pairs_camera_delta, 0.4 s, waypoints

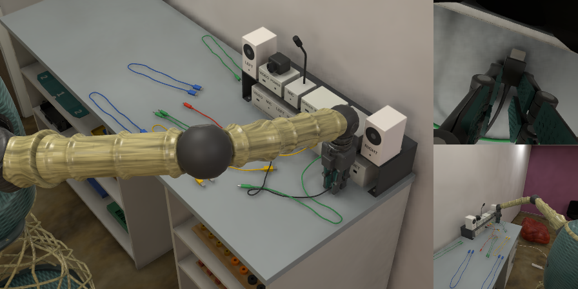R 333 107 1805, 5 72 69, 63 51 -58, 19. Base. Camera 2202, -4 -73 -68

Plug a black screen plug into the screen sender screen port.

position x=-46 y=-108 z=-46 rotation rx=+0.1 ry=+0.9 rz=-0.5 grip=-9 | base forward=+0 left=+0 turn_left=+0.0
